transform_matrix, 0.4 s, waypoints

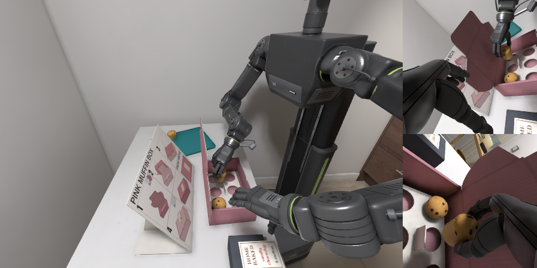R 422 85 130, 30 -8 -95, 71 69 16, 44, tips 13 12 105, 20 68 106, 5 68 105, -9 36 48, -18 34 44. L 442 366 264, 10 -24 -97, -39 89 -26, 81, tips 13 10 103, 18 -89 104, 3 -90 105, -11 -90 102, -24 -88 86. Base. Camera 622 591 661, -22 -82 -54, -96 28 -4
right matrix: -0.641 0.708 0.297 0.422 0.721 0.688 -0.083 0.085 -0.263 0.161 -0.951 0.130; gripper: 0.044; thumb: 0.013 0.012 0.105; index: 0.020 0.068 0.106; middle: 0.005 0.068 0.105; ring: -0.009 0.036 0.048; little: -0.018 0.034 0.044
left matrix: -0.917 -0.386 0.104 0.442 -0.400 0.885 -0.237 0.366 0.000 -0.259 -0.966 0.264; gripper: 0.081; thumb: 0.013 0.010 0.103; index: 0.018 -0.089 0.104; middle: 0.003 -0.090 0.105; ring: -0.011 -0.090 0.102; little: -0.024 -0.088 0.086
base: 0.000 0.000 0.000

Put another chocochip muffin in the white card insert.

right matrix: -0.650 0.699 0.298 0.437 0.715 0.696 -0.071 0.087 -0.257 0.167 -0.952 0.104; gripper: 0.030; thumb: 0.012 0.019 0.104; index: 0.020 0.065 0.106; middle: 0.005 0.064 0.105
left matrix: -0.917 -0.386 0.104 0.442 -0.400 0.885 -0.237 0.365 -0.001 -0.259 -0.966 0.265
base: 0.001 0.000 0.000
